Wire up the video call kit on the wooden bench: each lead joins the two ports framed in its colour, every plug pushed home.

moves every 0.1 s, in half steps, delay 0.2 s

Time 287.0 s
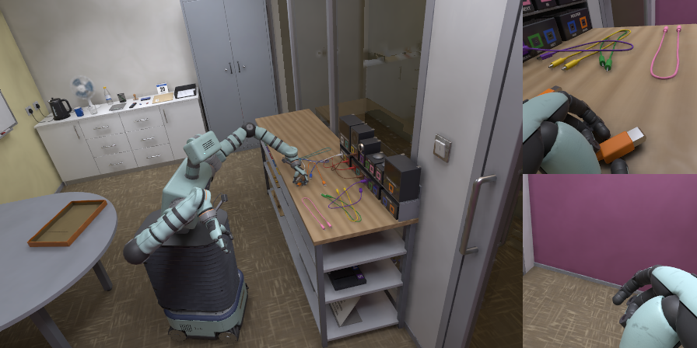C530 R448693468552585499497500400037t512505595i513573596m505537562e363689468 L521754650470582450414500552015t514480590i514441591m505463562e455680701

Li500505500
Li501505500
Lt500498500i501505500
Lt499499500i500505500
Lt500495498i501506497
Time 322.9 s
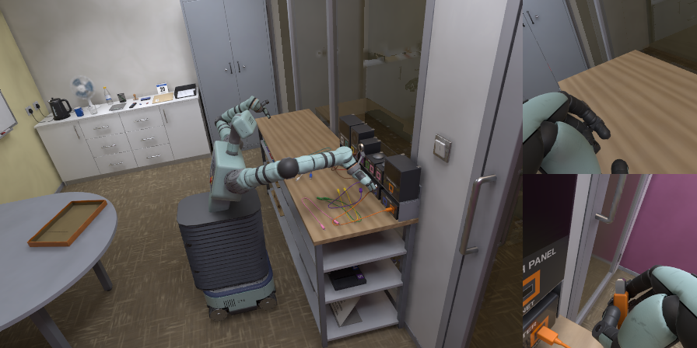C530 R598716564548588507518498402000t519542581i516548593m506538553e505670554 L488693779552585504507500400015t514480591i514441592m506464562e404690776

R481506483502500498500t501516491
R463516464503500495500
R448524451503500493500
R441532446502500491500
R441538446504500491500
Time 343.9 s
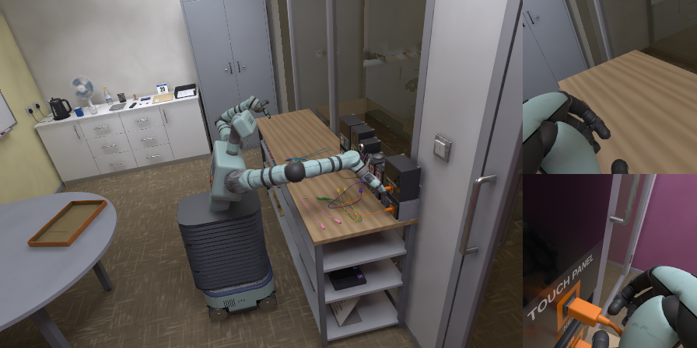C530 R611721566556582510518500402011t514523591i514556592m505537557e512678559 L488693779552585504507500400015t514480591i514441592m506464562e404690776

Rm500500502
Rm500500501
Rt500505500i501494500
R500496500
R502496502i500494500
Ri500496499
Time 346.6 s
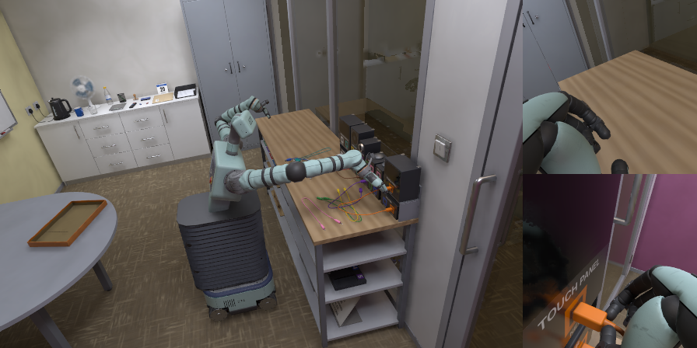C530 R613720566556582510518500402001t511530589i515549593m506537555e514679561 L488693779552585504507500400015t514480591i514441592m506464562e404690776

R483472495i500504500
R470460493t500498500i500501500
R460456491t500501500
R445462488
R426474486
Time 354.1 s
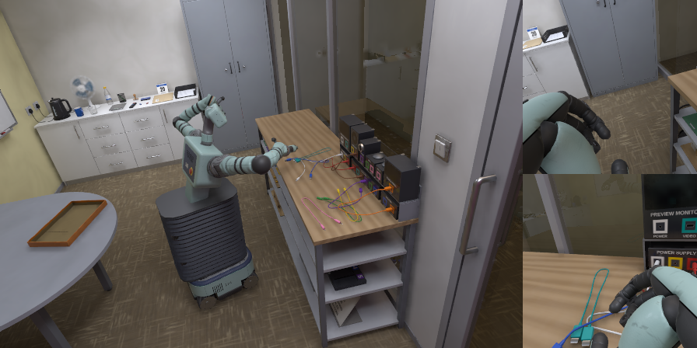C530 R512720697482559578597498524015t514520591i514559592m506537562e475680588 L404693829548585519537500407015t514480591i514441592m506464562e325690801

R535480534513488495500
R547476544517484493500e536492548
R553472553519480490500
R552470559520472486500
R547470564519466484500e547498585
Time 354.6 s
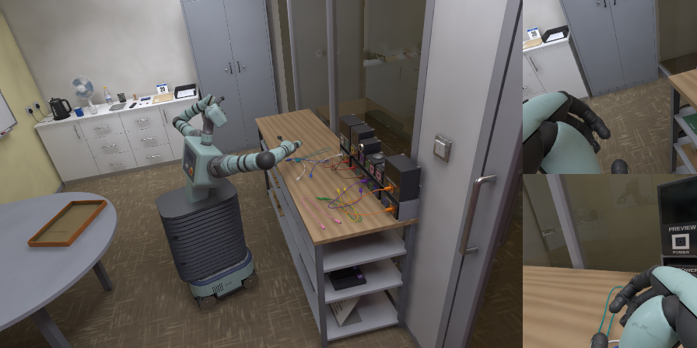C530 R521715706476551582594490534015t514520591i514559592m506537562e480679595 L404693829548585519537500407015t514480591i514441592m506464562e325690801

R537476566513460485500e545500595
R522484563507452484500
R509492557501448482500
R495500550494446481500
R483508540486446480500e515510611
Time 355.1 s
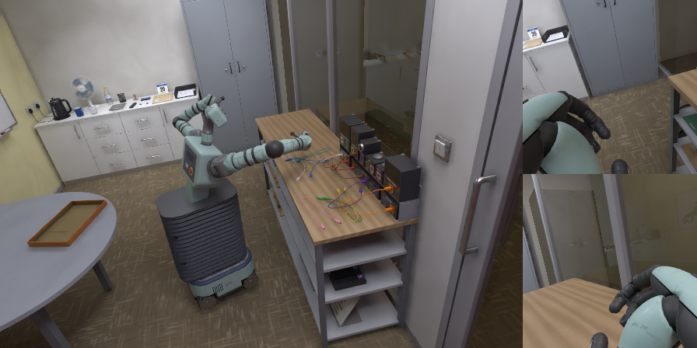C530 R530710724451547573571473565015t514520591i514559592m506537562e491677618 L404693829548585519537500407015t514480591i514441592m506464562e325690801

R477514529478446480500e505510613
R475516517472450479500e497514604
R477516506469456477500
R479512498470462479500
R481512495472468481500
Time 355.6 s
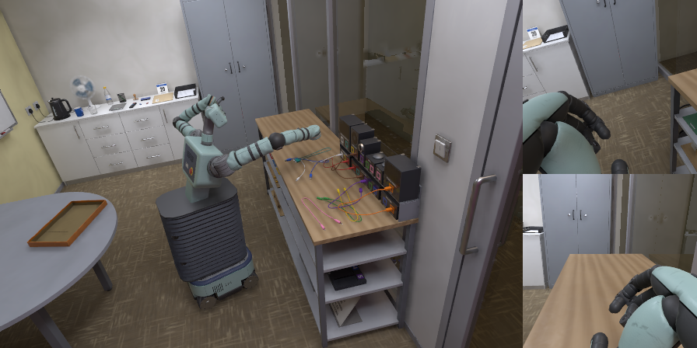C530 R526715732434568532525480595015t514520591i514559592m506537562e495679647 L404693830548585519537500407015t514480591i514441592m506464562e325690801

R487506494477476484500
R490502492484484489500
R492502491491492494500
hold
hold
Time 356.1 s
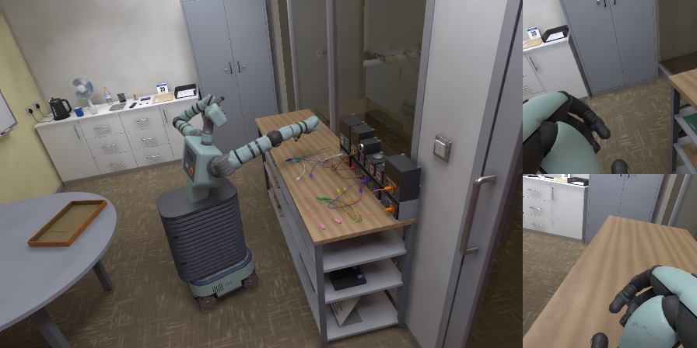C530 R523718730441581501500499600015t514520591i514559592m506537562e492682663 L404693830548585519537500407015t514480591i514441592m506464562e325690801

hold
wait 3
R495498495
hold
hold
R495496495
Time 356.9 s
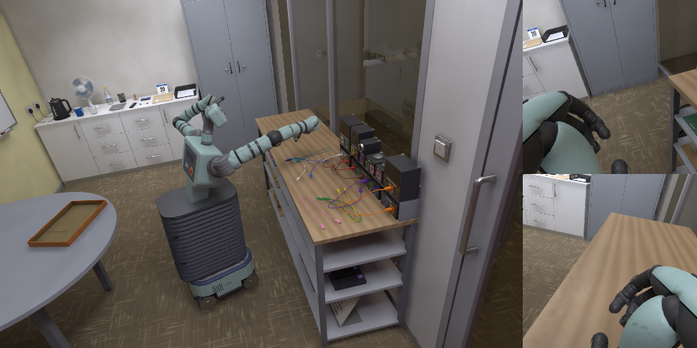C530 R523718730442581500500500600015t514520591i514559592m506537562e492682663 L404693830548585519537500407015t514480591i514441592m506464562e325690801

hold
R495506495
R495544497500498500500
R497582496
R497602496
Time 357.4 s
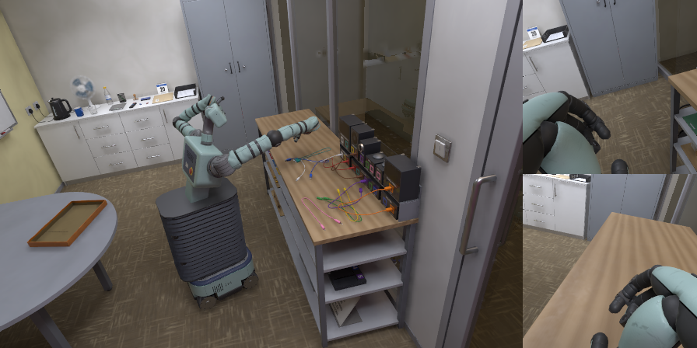C530 R522720730442581500500500600015t514520591i514559592m506537562e492682662 L404693829548585519537500407015t514480591i514441592m506464562e325690801

R497596494
R497556494
R495516497
R495498497500500498500
hold
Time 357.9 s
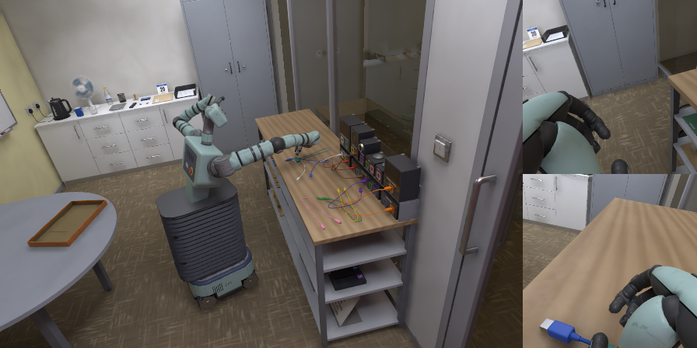C530 R523742730441581500499500600015t514520591i514559592m506537562e494692663 L404693830548585519537500407015t514480591i514441592m506464562e325690801

R495498497
R485504497501502496500
R473512495500504490500
R460518495499508484500e495442472
R456522494501508482500
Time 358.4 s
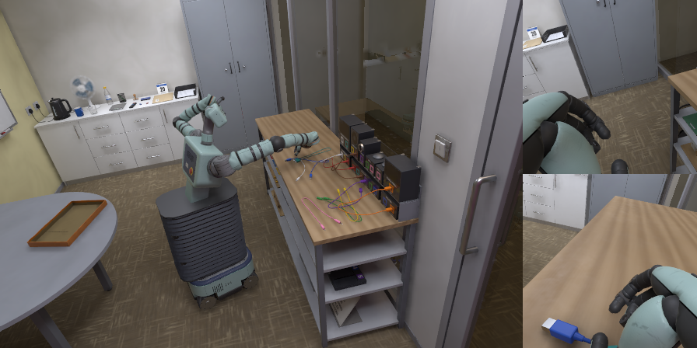C530 R521743730443582500500500600015t514520591i514559592m506537562e494689661 L404693830548585519537500407015t514480591i514441592m506464562e325690801

R462524495501506486500
R473524497500504490500
R485522497
R493518497
R498512498
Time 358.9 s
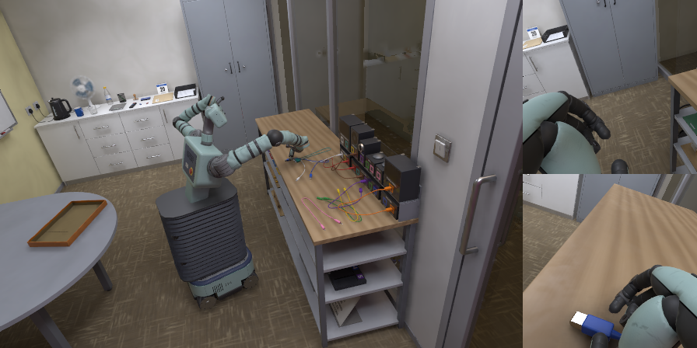C530 R512750729455589503506500600015t514520591i514559592m506537562e493677654 L404693829548585519537500407015t514480591i514441592m506464562e325690801

R500504498
hold
R497498496m500500501
hold
Rm499500501
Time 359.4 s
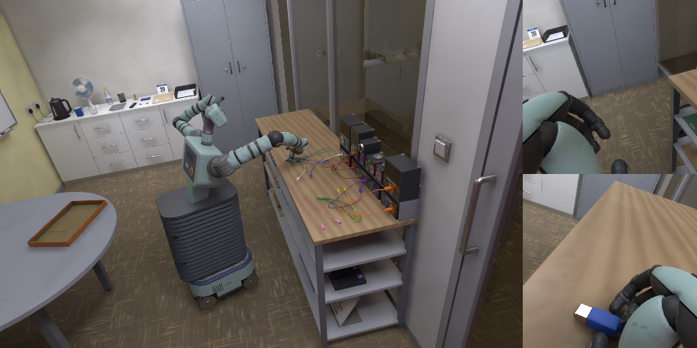C530 R512753729455589503506500600015t514520591i514559592m506537562e493679655 L404693829548585519537500407015t514480591i514441592m506464562e325690801

hold
hold
R500498498
R502498500
hold
hold
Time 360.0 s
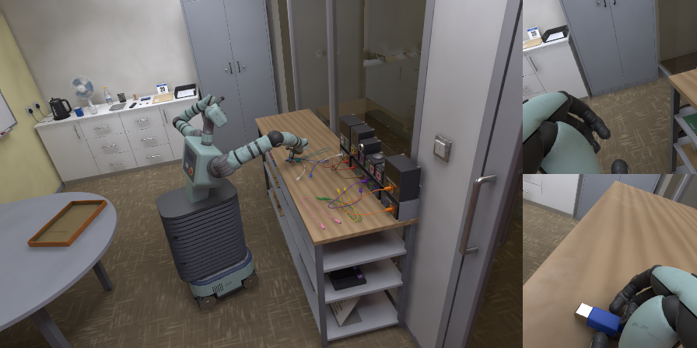C530 R511753729455589503506500600014t514521591i514559592m505536562e493679655 L404693829548585519537500407015t514480591i514441592m506464562e325690801

hold
Rt500505500i500495500m501500500
R497498496
R497500496i501495500
Ri501495500
Ri501495500
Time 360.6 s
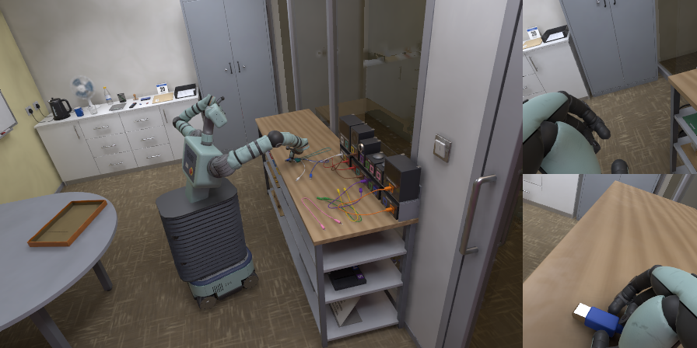C530 R512753730455589503506500600010t514524591i514556592m505536562e493679655 L404693829548585519537500407015t514480591i514441592m506464562e325690801

R500498498t500502500i500495500
Rt500498499i500499499
Rt501511494i502488493m500500499
Rt503523485i505479483m500500497
Rt505530477i507474475
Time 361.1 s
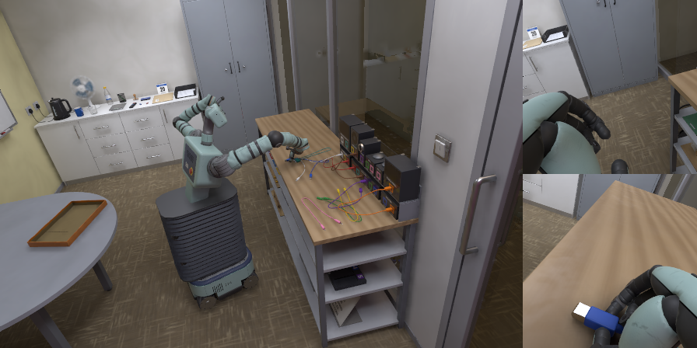C530 R512754730455589502506500600006t514525591i515550592m506536562e493679655 L404693830548585519537500407015t514480591i514441592m506464562e325690801

Rt504527481i506476479m500500497
R500490498500500502500t503525483i505477482m500500497
R500480498t502521486i504479485
R506466497t502517489i504482488m500500497
R511456496t501515491i503484489
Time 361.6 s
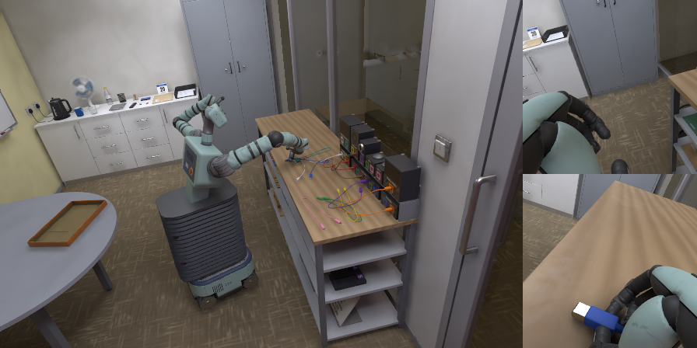C530 R512753730454589502506500600003t515527591i515550592m506537558e493679655 L404693829548585519537500407015t514480591i514441592m506464562e325690801

R513452495
R513454495m500500498
R509470496
hold
Rm500501499
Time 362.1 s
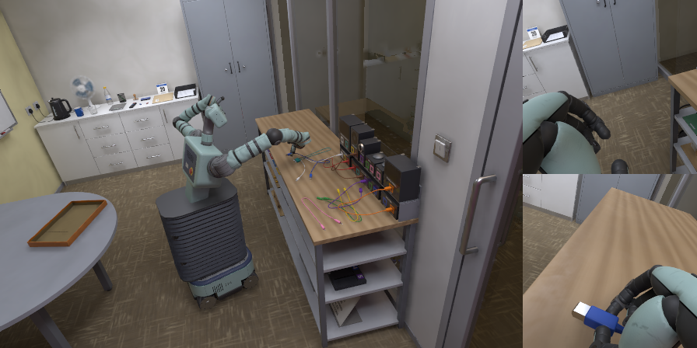C530 R515744729454589502505500600004t515527591i515550592m506537555e492675654 L404693829548585519537500407015t514480591i514441592m506464562e325690801

hold
R497492496
R498468498
R500440498
R499416496
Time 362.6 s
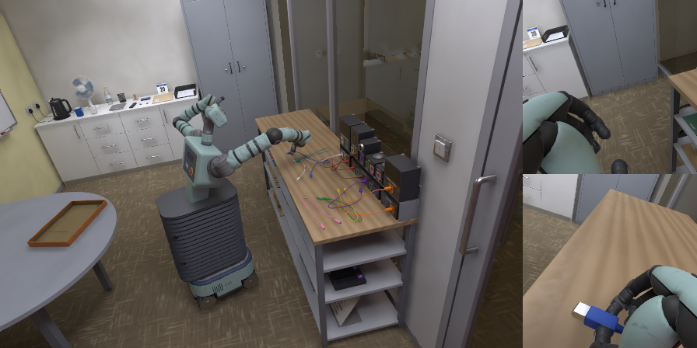C530 R516740729454589502506500600004t515527591i515550592m506538553e492675654 L404693830548585519537500407015t514480591i514441592m506464562e325690801

R497400496500502500500
R497394494502506502500
R498400490507512505500
R499428484516528509500
R498462476523542514500
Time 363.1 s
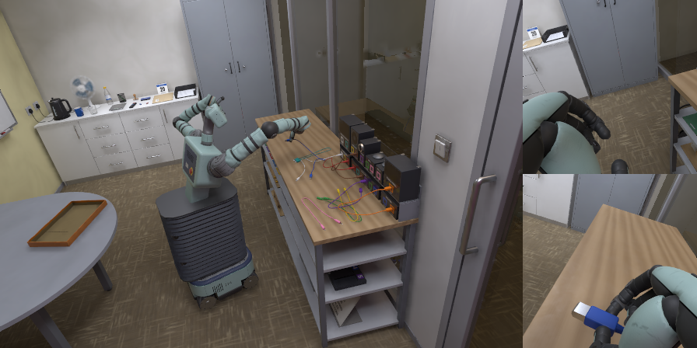C530 R515716729454589505509499600004t515527591i515550592m506538553e487664652 L404693830548585519537500407015t514480591i514441592m506464562e325690801

R497482472525546516500
R497494472525546516500
R495498472522546518500
R495500474517546523500
R497498474515544526500
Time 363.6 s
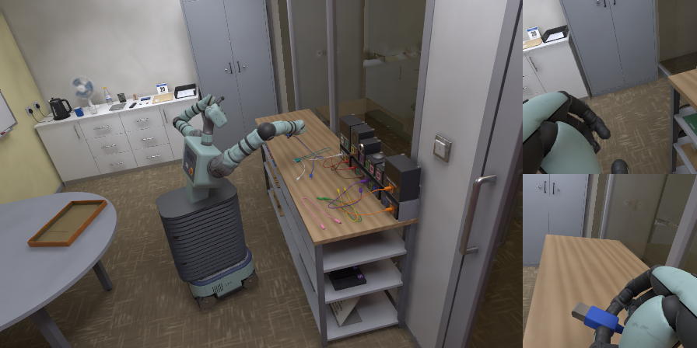C530 R515708725452578539544483588004t515527591i515550592m506538553e484657632 L404693829548585519537500407015t514480591i514441592m506464562e325690801

R497498474515542528500
R495498474513544528500
R497498472509548527500
R494496471507548527500
R494498471505546528500e492518459
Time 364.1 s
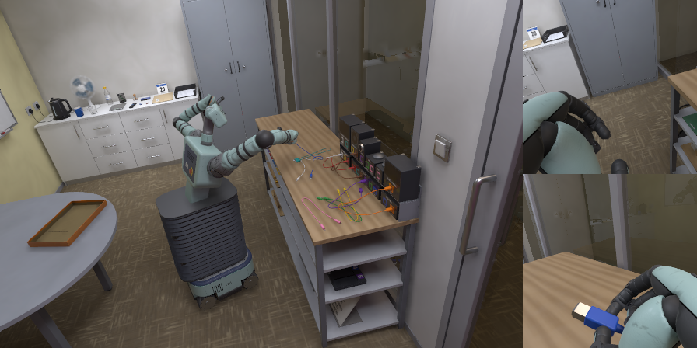C530 R515708718460557571583490555004t515527591i515550592m506538553e481660614 L404693829548585519537500407015t514480591i514441592m506464562e325690801

R498498476502538522500e498524468
R497498482501526516500
R498498490501514508500
hold
hold
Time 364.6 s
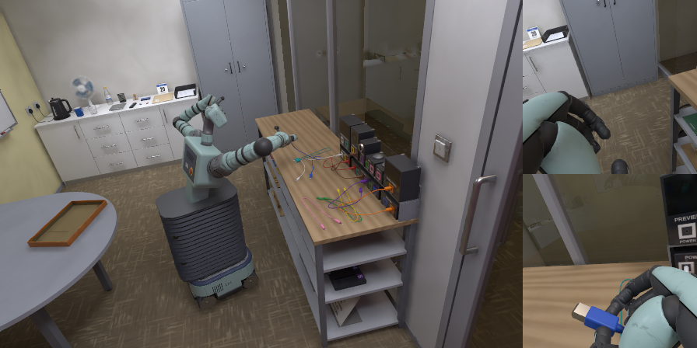C530 R514707713476548585597507523004t515527591i515550592m506538553e479665603 L404693829548585519537500407015t514480591i514441592m506464562e325690801

hold
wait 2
B503495497
B508486492
B514476486
B519468480
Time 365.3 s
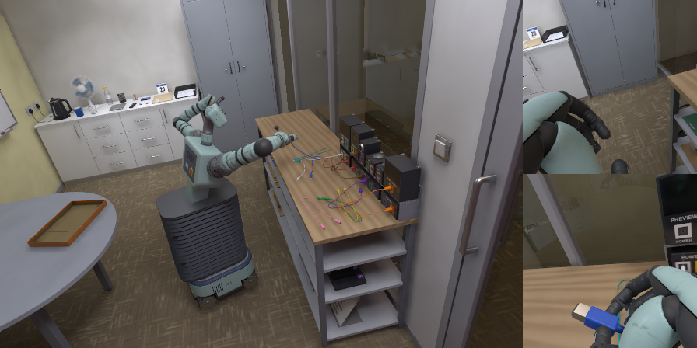C530 R515707712478548585597507522004t514527591i515550592m506538553e480666602 L405693829549585519537499407015t514480591i514441592m506464562e326690800

B524460475
B527453472
B530448469
B532445466
B532444466
